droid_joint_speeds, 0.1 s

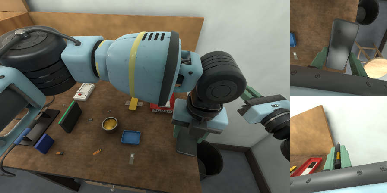R joints 90 72 -71 130 -23 -37 -82, 587 -248 145, 94 34 0, 34 -94 -1, 12. L joints 134 0 -93 93 98 -87 86, 430 -86 70, 0 0 -100, -13 -99 0, 55. Torso joints 268. Base. Head 8 45. Camera 236 11 411, 70 10 -71, 14 -99 0

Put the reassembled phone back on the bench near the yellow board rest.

[0.01, -0.01, 0.00, -0.01, 0.01, 0.00, -0.02, 1.00, 0.17, 0.27, 0.20, 0.02, 0.18, -0.23, -0.21, 0.59, 0.000, 0.000, 0.000, 0.00, 0.00, 0.00]
